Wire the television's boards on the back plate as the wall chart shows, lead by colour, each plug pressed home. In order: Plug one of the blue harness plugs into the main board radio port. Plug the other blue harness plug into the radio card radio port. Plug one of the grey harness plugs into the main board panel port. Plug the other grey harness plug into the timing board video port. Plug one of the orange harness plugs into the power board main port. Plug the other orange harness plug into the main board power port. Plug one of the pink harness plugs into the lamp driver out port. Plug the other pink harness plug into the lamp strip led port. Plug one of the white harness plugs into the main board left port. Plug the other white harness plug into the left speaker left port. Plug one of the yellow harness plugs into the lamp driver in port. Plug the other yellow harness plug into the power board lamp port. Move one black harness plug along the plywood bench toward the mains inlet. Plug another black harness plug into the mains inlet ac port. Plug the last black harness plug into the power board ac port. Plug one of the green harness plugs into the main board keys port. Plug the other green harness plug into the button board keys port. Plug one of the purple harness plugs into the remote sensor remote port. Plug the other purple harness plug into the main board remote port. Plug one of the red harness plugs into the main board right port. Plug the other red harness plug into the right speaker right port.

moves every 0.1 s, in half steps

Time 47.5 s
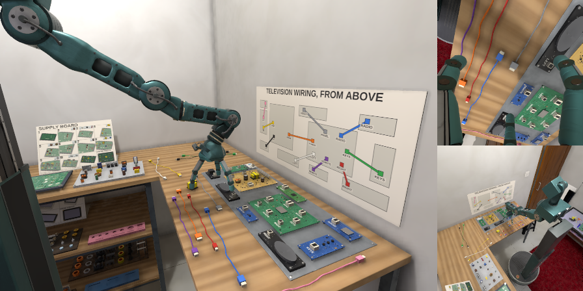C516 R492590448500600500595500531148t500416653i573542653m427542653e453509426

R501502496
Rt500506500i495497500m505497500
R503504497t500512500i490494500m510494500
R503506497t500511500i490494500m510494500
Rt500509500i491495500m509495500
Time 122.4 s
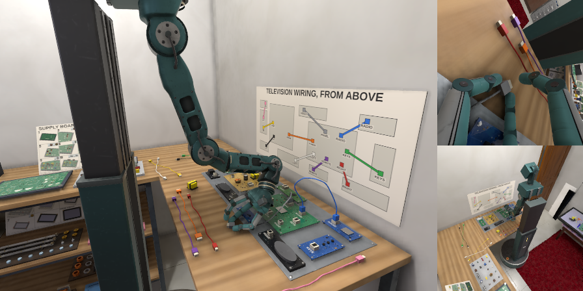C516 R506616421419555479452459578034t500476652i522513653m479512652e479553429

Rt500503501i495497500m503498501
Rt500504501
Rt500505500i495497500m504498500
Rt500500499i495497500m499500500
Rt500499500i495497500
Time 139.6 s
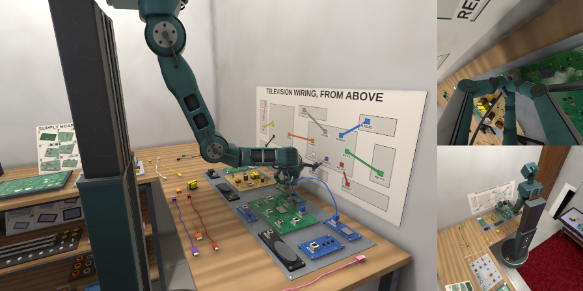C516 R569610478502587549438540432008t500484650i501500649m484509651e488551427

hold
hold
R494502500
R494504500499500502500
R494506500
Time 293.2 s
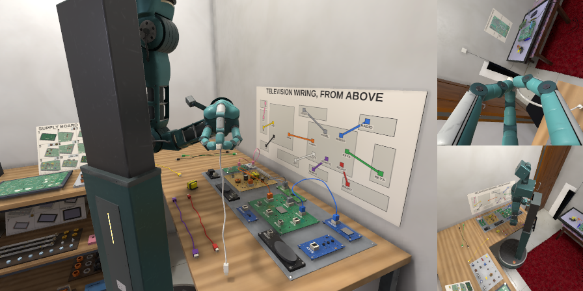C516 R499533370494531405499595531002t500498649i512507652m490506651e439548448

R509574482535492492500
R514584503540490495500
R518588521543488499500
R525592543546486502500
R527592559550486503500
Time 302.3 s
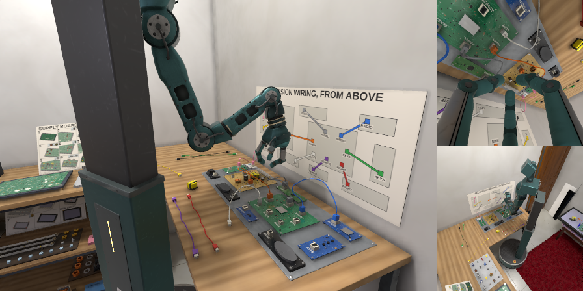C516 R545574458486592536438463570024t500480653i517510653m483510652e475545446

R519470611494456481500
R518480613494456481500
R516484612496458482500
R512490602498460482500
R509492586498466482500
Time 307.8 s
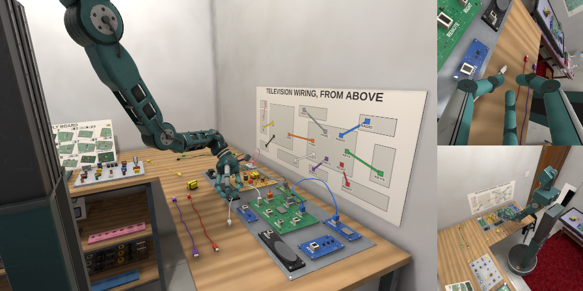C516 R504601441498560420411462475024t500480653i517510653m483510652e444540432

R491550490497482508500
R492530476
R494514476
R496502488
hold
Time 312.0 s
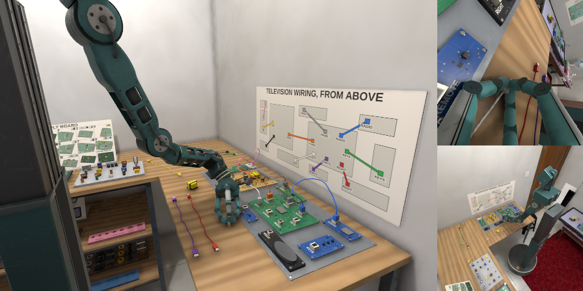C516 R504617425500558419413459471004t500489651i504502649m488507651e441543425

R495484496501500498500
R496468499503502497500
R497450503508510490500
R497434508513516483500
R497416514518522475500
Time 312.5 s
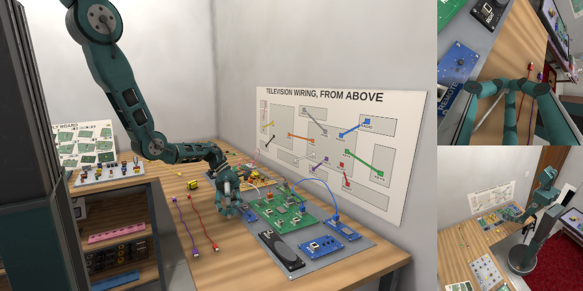C516 R504608427499563422409467474003t500489651i504502649m488507651e437545421

R497404520526528471500
R499406527531532467500
R500418534536532466500
R500440540540532466500
R502460548542532466500
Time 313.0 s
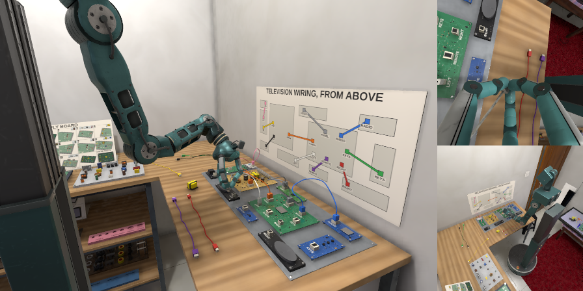C516 R504587435502583445400499495003t500489651i504502649m488507651e433547417

R501478549544530467500
R500488551544530467500
R500496551546528468500
R500502551546528468500
R500510551546528468500
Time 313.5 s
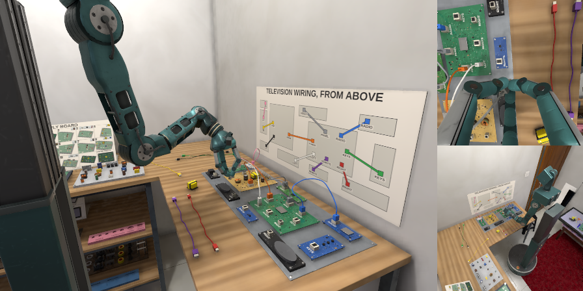C516 R506584450518596479406523526003t500489651i504502649m488507651e430547416

R500518553548528468500
R500532553547528470500
R499546549547528470500
R499566544546526472500
R499580538542522477500
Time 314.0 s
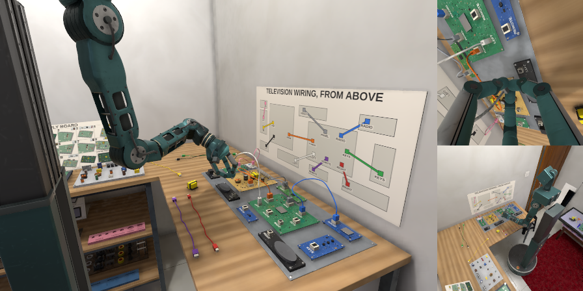C516 R508593464542590511424529558003t500489651i504502649m488507651e425548412

R497582525531514486500
R497568514518508492500
R496550505
R496534501
R496516499
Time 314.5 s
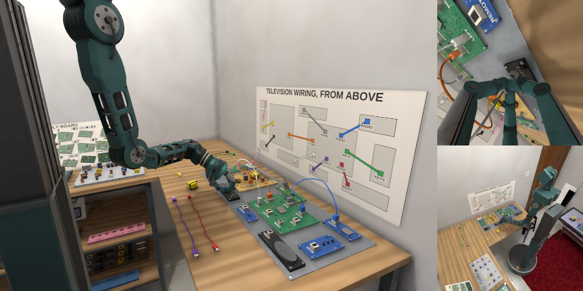C516 R508609468550584521430525567003t500489651i504502649m488507651e425548412

hold
R496500499
hold
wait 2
R498502499499500502500
R499504497499500504500
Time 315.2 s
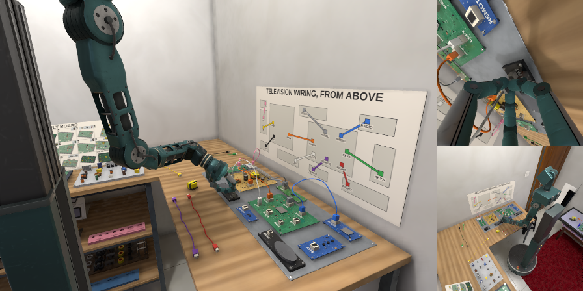C516 R508609468549585520430524567003t500489651i504502649m488507651e425548413

R499506497499498504500
R499506497
R496506499
R496504499
R496506501
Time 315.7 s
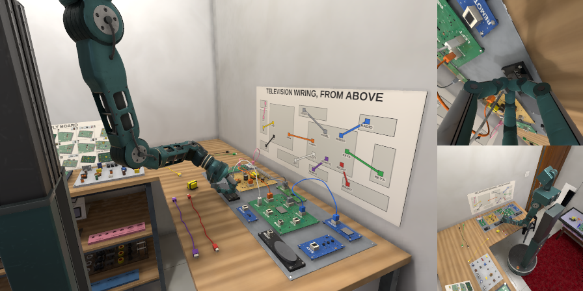C516 R508611468548585520429524567003t500489651i504502649m488507651e426548413

R496508499499500502500
hold
hold
hold
R498504499
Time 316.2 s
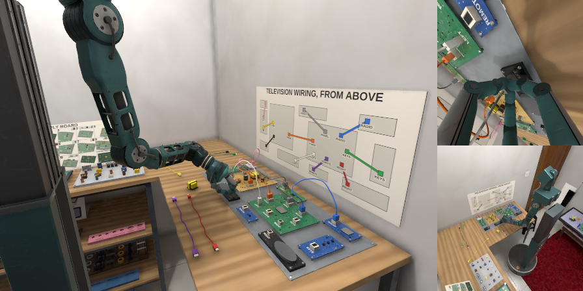C516 R508611468547586520429523567003t500489651i504502649m488507651e426548413

R498506499
R500508500
R500512500499500504500
R500516500
R502518501496500505500i497499500
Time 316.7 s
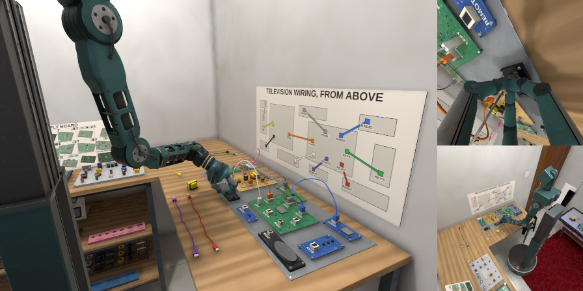C516 R508612468546586520429523566003t500489651i504502649m488507651e427548414

R502520501i496498500
R502522501498500506500i495497499
R500524500i495497498
R502520501499500504500i494497496
R502520501i494497496
hold
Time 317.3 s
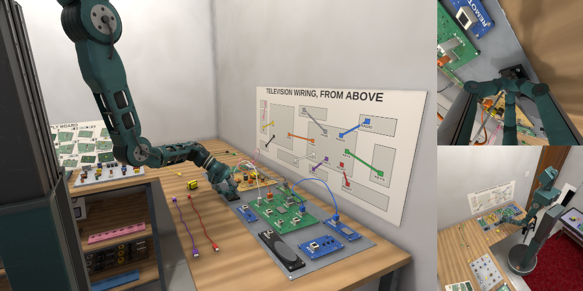C516 R509613468544588519428522566002t500489651i503502649m488507651e428548415

hold
R500514500t500520488i500500499m527485481
R498508499499500502500t500507497i500500499m510494495
R498504499500500500500t500499500i501500500m500500501
R496502499t500499500m499500500
R496500499t500499499i501501500m499501499
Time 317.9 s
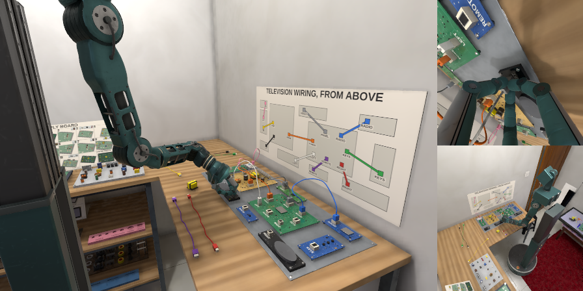C516 R508613468544588519428522566006t500487651i504502649m486508652e427548414

R498496499t500498499i502501500m499501499
R494488498t500494500i507504501m496502500
R491478497t500491501i512507502m494504500
R484468492t500494502i512507503m494503501
R480456491m498501501
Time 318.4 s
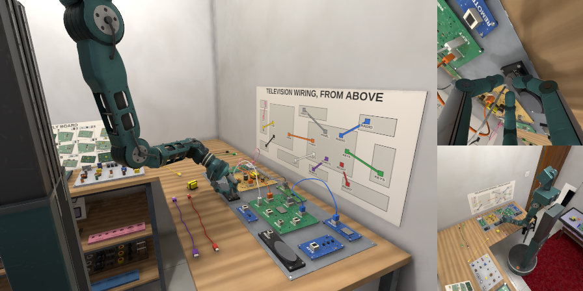C516 R507609467544588519428522566024t500478652i514508651m480511652e426548413

R474444488
R470434489i502501501m502499500
R470436489
R474442488i501501500
R480446486501502498500
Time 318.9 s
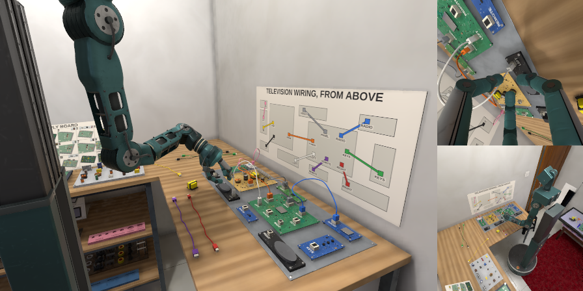C516 R501593464544588519428522566027t500478653i518510652m481511652e421549407

R482446479499506496500
R485444458500514494500
R492444435501522492500
R506460415503528491500
R521480403505530491500
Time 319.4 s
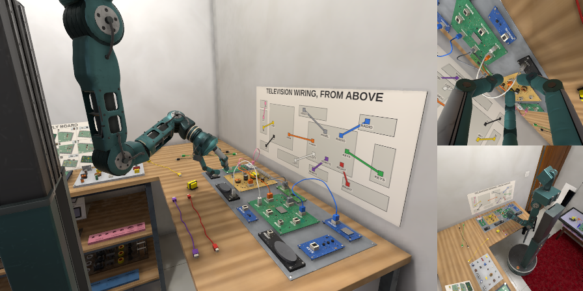C516 R500578452551585514440524576027t500478653i519511652m481511652e418549401

R533496399507530494500
R538502403508528495500
R536506413506526496500
R532508424506522496500
R524506441504518495500
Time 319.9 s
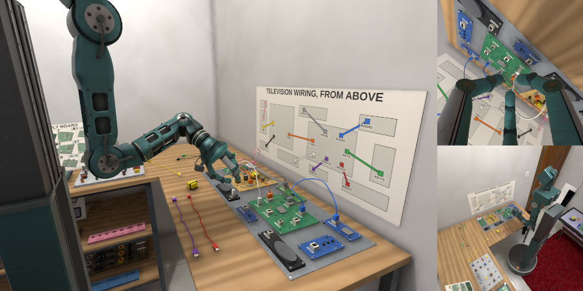C516 R510578428557582506460521589027t500478653i519511652m481511652e413549399

R516506455503514497500
R507504475501508498500
hold
hold
hold
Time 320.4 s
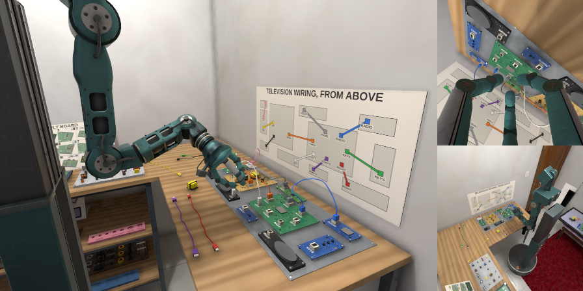C516 R513578422558581504466520592027t500478653i519511652m481511652e412549399

R496502499
hold
R496504499
hold
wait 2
B500500504
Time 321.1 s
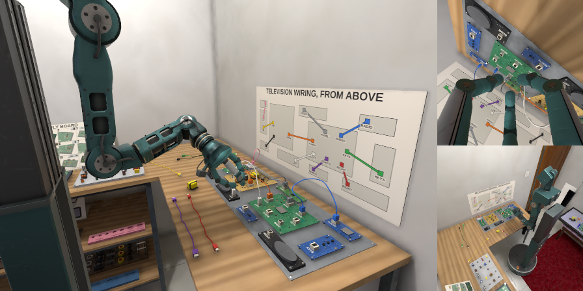C516 R512579422558581504466520592027t500478653i519511652m481511652e412549399

B500500514
B500500528
R496502501 B500500543
B500500556
R495502502 B500500566
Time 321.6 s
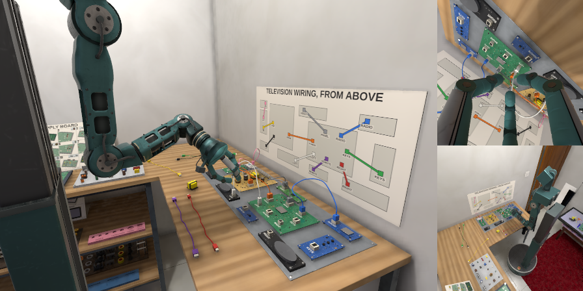C516 R509579434558581510456520588027t500478653i519511652m481511652e412549400

B500500573
B499500576
B498500575
B497500572
B499500570
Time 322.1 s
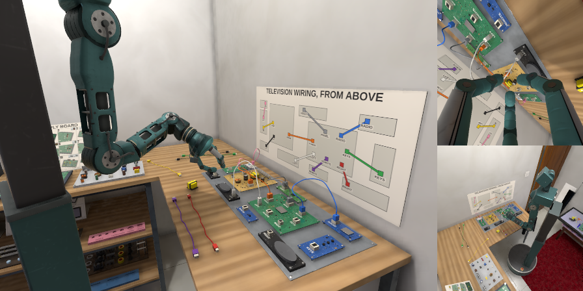C516 R494579462553581525435520573027t500478653i519511652m481511652e410549403

B500500561
B500500548
B500500534
R501504496 B499500521
B502500511
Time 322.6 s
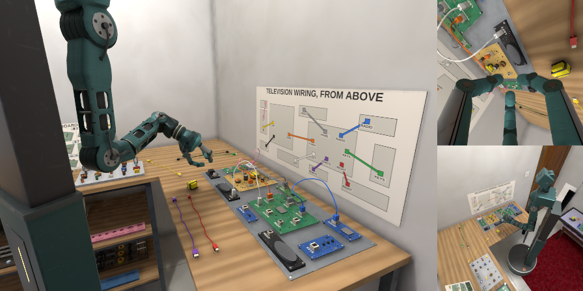C516 R483579476549581533424520562027t500478653i519511652m481511652e409549405

R498502493 B512500511
B528500517
B543500521
R503508510 B554500524
B560500528
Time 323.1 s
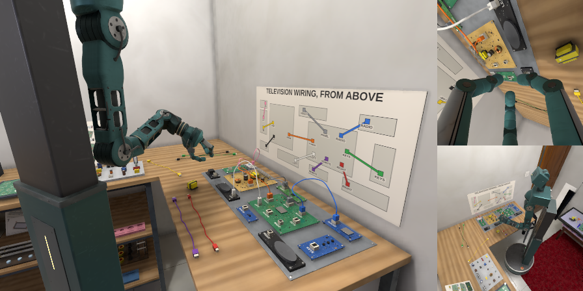C516 R485578494546581537420520556027t500478653i519511652m481511652e416549418

B561501531
B556500530
B546500525
B533500519
B517499512
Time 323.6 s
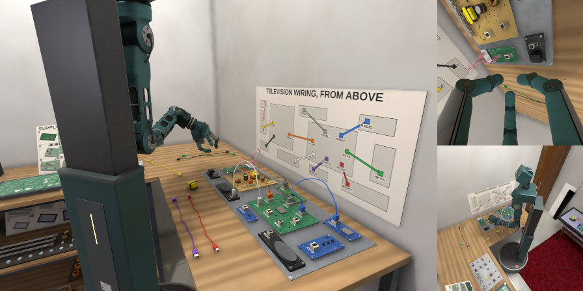C516 R489579525542581540415520548027t500478653i519511652m481511652e427549442

hold
hold
hold
hold
hold
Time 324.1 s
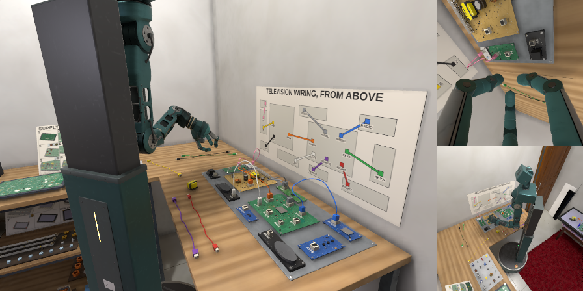C516 R488578525542581541414520548027t500478653i519511652m481511652e427549443

hold
hold
hold
hold
hold
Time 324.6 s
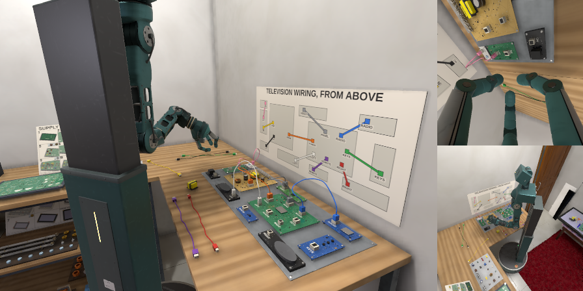C516 R488579526542581541414520548027t500478653i519511652m481511652e428549444

R493500502506506507500 B500500500
R485502507512512515500
R472506513517518523500
R463510520523524530500
R454512528527530537500
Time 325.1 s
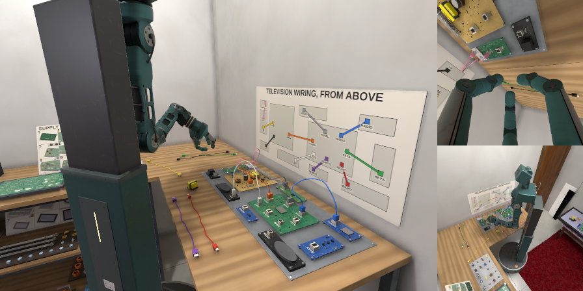C516 R484579529535582546419501559027t500478653i519511652m481511652e429549446

R448512532529534543500
R445512533530536545500
R444512531530536547500
R444510531528538546500
R444510531528538546500
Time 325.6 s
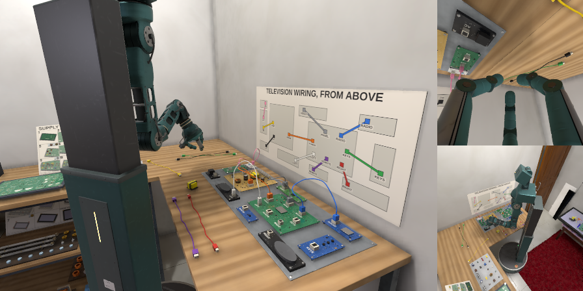C516 R470582539520579558451457575027t500478653i519511652m481511652e430549452

R443510533525538548500
R443508534523538547500
R442506536521540548500
R441506534518540549500
R441502532513540552500
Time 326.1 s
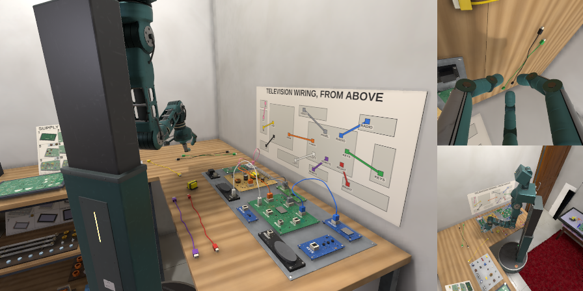C516 R455583548511573568502432573027t500478653i519511652m481511652e431549455

R443498534509540552500
R443496534504540553500
R443494534500538553500
R445490535495538554500
R445488535493538555500
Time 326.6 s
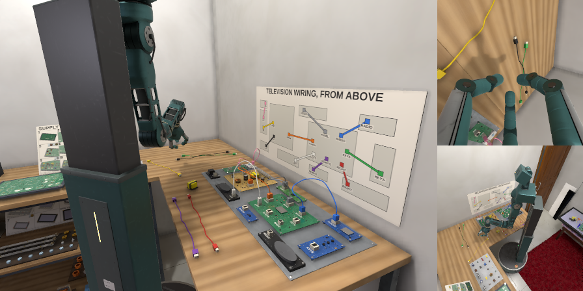C516 R441582557502575567557444561027t500478653i519511652m481511652e433548463

R445488535489536553500
R445486533487534553500
R447484534486534555500
R448484532484534556500
R448484532484534556500
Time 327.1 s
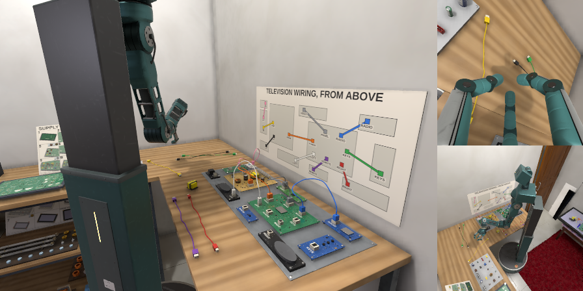C516 R426578566485579559591488541027t500478653i519511652m481511652e435546472

R448484532485532554500
R449484530483532553500
R449482530482532555500
R449484530482532555500
R449484530482532555500
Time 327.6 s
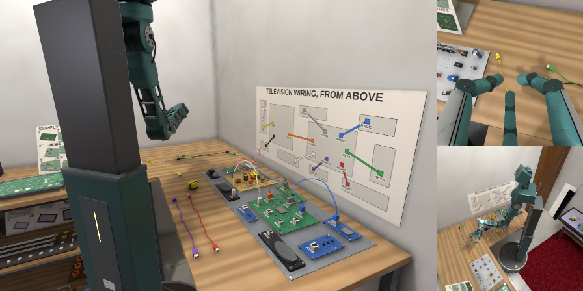C516 R413573575462576553592538511027t500478653i519511652m481511652e435545477

R449484528481530553500
R449484528481530553500
R452484527481530553500
R452484525481530553500
R458486521484526545500
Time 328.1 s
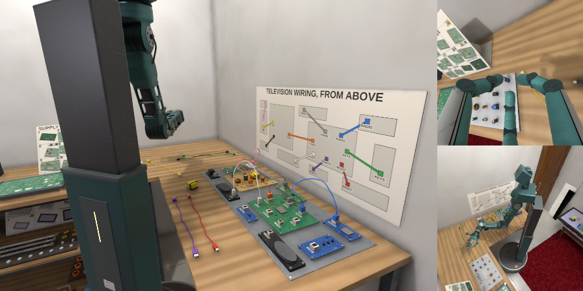C516 R400568583443563553563575478027t500478653i519511652m481511652e433545478

R464490517487522536500
R472492511490516526500
R481494506493512519500
R489496500497506509500
R494500498
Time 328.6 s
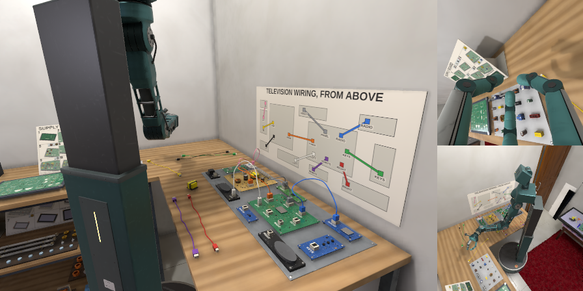C516 R394566587437555556541584464027t500478653i519511652m481511652e431545477

hold
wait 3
R498502495
R498512495e508496543
R498524495e508510543
R497538497e508522543
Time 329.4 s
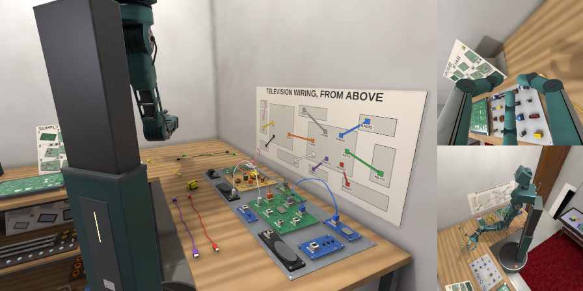C516 R394568587437554556541584464027t500478653i519511652m481511652e431547477

R497546497e508526543
R497556497e507528545
R497552497e508528543
R497546497e508528543
R497542497e508528541
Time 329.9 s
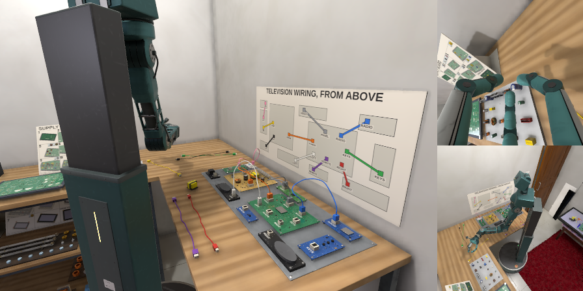C516 R394581587437554556541584464027t500478653i519511652m481511652e431558478

R498544495e508528541
R498542495e506528541
R498542495e506528541
R497542497e506528541
R499544497e506528541
